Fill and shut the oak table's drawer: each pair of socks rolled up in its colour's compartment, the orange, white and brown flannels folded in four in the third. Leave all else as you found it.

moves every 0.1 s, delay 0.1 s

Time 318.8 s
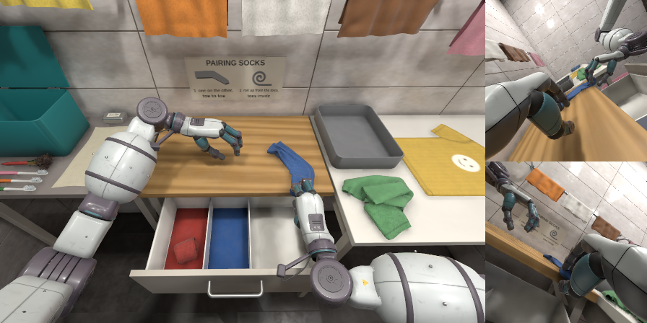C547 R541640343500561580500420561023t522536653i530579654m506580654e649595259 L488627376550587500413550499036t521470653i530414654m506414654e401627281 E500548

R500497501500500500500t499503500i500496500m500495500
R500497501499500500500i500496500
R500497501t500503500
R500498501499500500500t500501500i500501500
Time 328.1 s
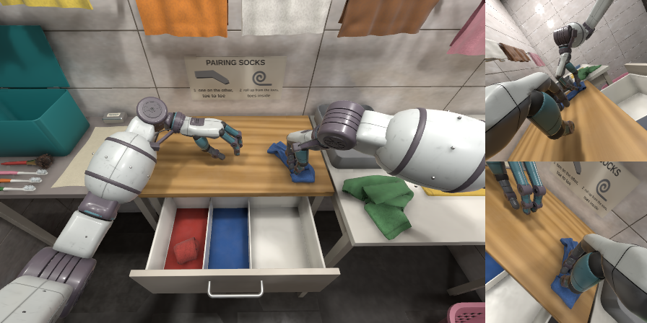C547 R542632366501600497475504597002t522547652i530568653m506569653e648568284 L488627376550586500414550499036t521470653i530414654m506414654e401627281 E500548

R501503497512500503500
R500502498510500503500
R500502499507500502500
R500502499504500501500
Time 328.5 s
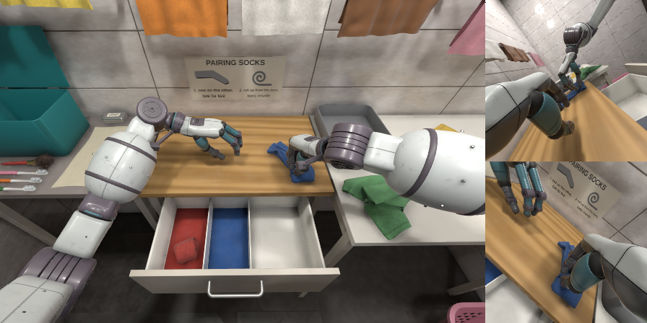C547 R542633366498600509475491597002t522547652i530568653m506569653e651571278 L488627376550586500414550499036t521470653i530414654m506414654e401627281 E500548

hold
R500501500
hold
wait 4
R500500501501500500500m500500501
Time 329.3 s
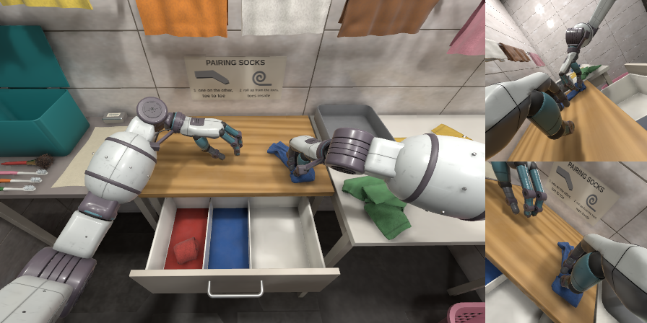C547 R542633366498599510475490596001t522547652i530568653m506569653e651571277 L488627376550587500413550499036t521470653i530414654m506414654e401627281 E500548

R500500502t500497500i500503501m500503501
R499501502501500501500t500494501i500506501m500506501
R499501503502500501500t500494501i500507501
Rt500495501m500504500
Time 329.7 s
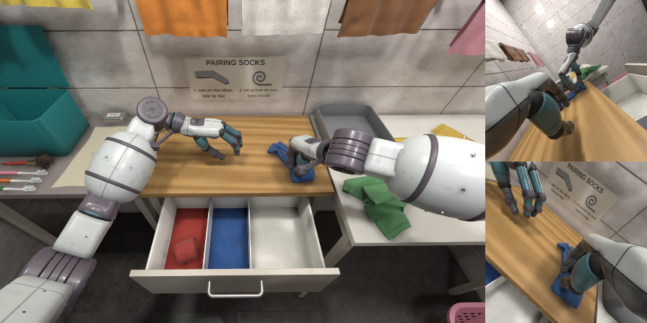C547 R542633367497599512475488596011t521543653i530574654m506574654e651571277 L488627376550587500413550499036t521470653i530414654m506414654e401627281 E500548

R500500502502500500500t500496501
hold
Rt500497500
hold
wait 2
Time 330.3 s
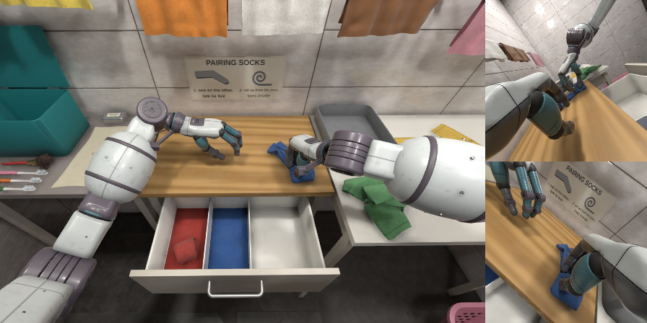C547 R542633367497599514475486596016t521539653i530576655m506576654e651572277 L488627376550587500413550499036t521470653i530414654m506414654e401627281 E500548

hold
R500500500504500501500t500497500i500502500m500503500
R500499500509500503500t500496501
R500498499511500503500t499494500i500505500m500505500e506504487
R500498498511500503500i500502500m500502500
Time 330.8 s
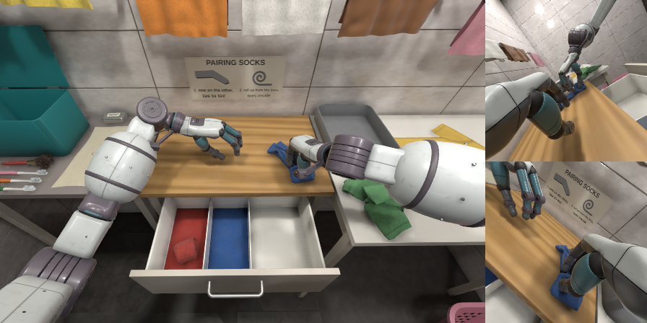C547 R542633367495598521476478595021t521537653i530578655m506578654e652573273 L488627376550586500414550499036t521470653i530414654m506414654e401627281 E500548

R500498499511500503500t500493500i500505500m500504500
R500499499511500503500t500495500i500502500m500502500
R501498498512500503500t500495501i500503500m500502500
R501499496512500503500i500501500
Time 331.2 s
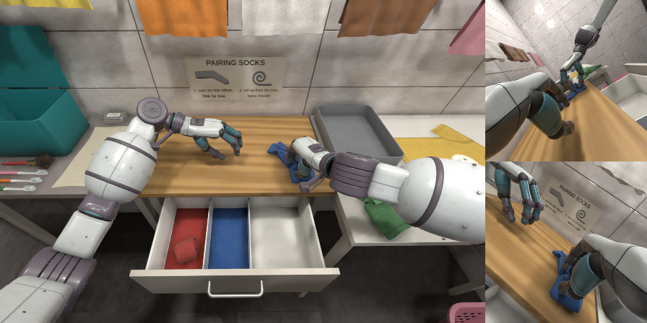C547 R542631368491593536477463590030t521532653i530582655m506582654e654576268 L488627376550586500414550499036t521470653i530414654m506414654e401627281 E500548

R502500495511500503500t501499501
R501500496511500503500t501501500i500499500
R501500496511500503500t501502500
R501500496511500503500
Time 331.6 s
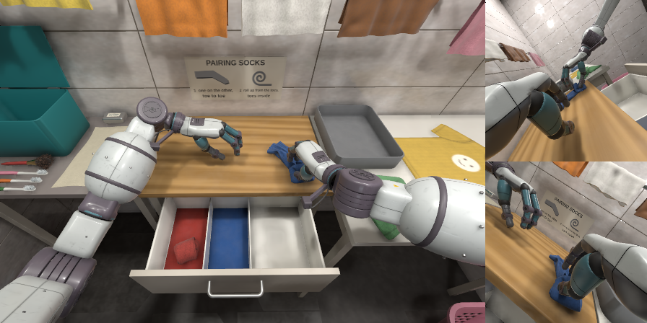C547 R542631366487585551479447582029t521532653i530582655m506583654e656581261 L488627376550586500414550499036t521470653i530414654m506414654e401627281 E500548

R501500498t500501500
R501501499503500501500
hold
hold
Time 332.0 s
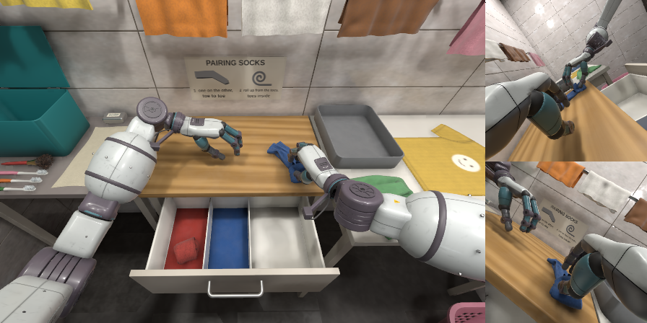C547 R542631366485581557480442579028t522534653i530582655m506583654e656582259 L488627376550586500414550499036t521470653i530414654m506414654e401627281 E500548

R500500501
hold
R500499500e500497502
R500497499500501500500e500496503
R501494498
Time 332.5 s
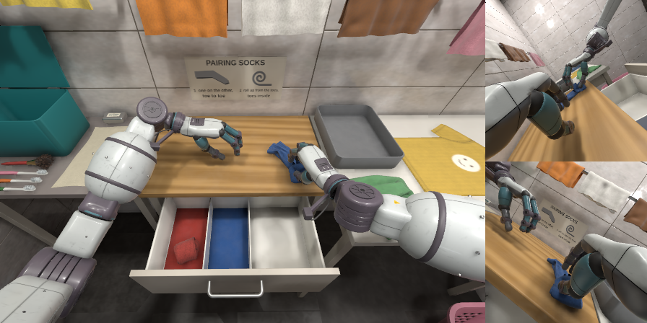C547 R542630366485581557480441579028t522534653i530582655m506583654e656581259 L488627376550587500413550499036t521470653i530414654m506414654e401627281 E500548

R501493497500501500500
R500491497500501500500i500501500
R500493494499502499500
R500496491497502499500
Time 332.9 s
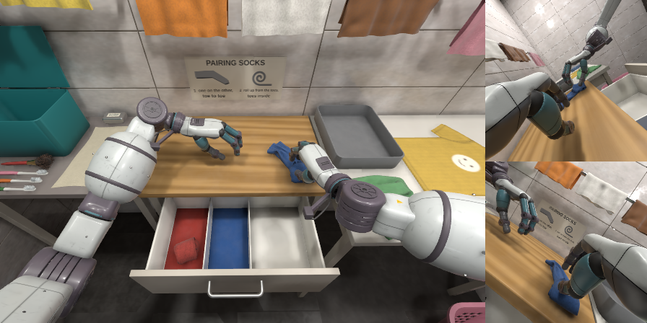C547 R542627364486581557481442579028t522534653i530582655m506583654e657580259 L488627376550587500413550499036t521470653i530414654m506414654e401627281 E500548

R500499489495502499500
R501499488495501499500t500499500m500501500
R501498488495501499500
R501499489495502499500i500501500
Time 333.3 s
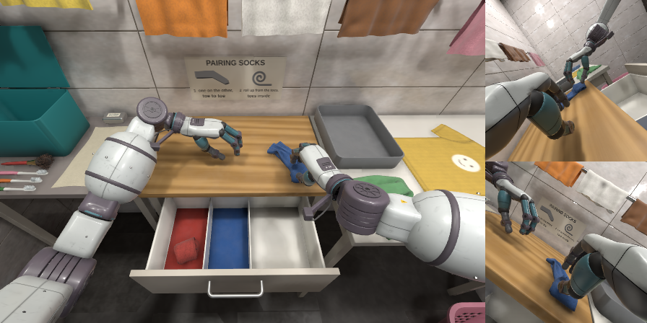C547 R543627360489585552482447583029t522533653i530583655m506583654e658579258 L488627376550586500414550499036t521470653i530414654m506414654e401627281 E500548

R500503491493502498500
R500508494491501498500t500499500m500501500
R500509495491501498500
R501509496491501498500
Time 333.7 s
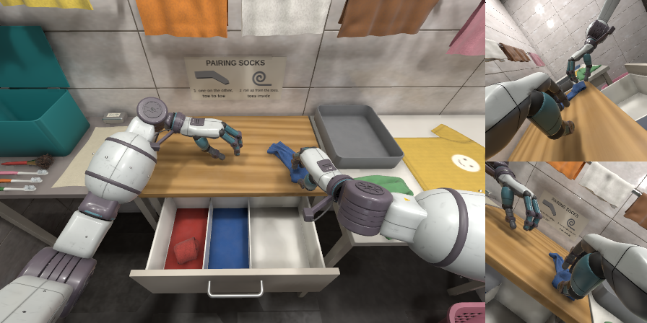C547 R543629356492590543483456588031t521532653i530584655m506584654e657578260 L488627376550587500413550499036t521470653i530414654m506414654e401627281 E500548

R501506497494501499500
hold
hold
hold
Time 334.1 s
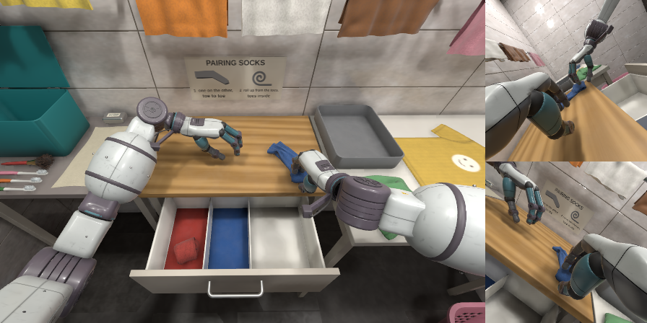C547 R544631354494593537484463591032t521532653i530584655m506584654e657578261 L488627376550587500413550499036t521470653i530414654m506414654e401627281 E500548

R500502504495501499500t500498500i500502500m500501500e498496509
R499504507490502499500t500499500e495495517
R499505509488502498500t500497500i500503500m500503500
R499505508488502498500t500499500i500501500m500501500
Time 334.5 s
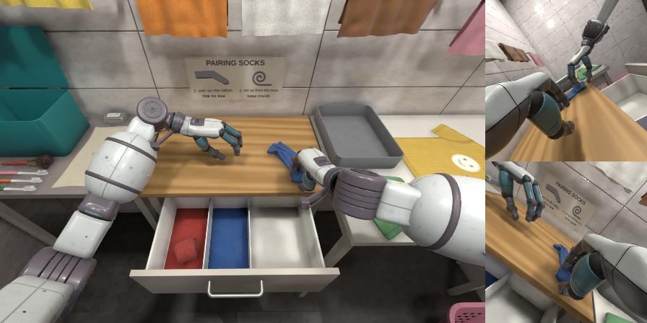C547 R544632356496596527485473595035t521531653i530586655m506586654e655576266 L488627376550587500413550499036t521470653i530414654m506414654e401627281 E500548

R499503507489502498500t500497500i500503500m500503500
R499504505489502498500t500499500i500501500m500501500
R499505505489502498500t500497500i500503500m500503500
R499504506490503499500
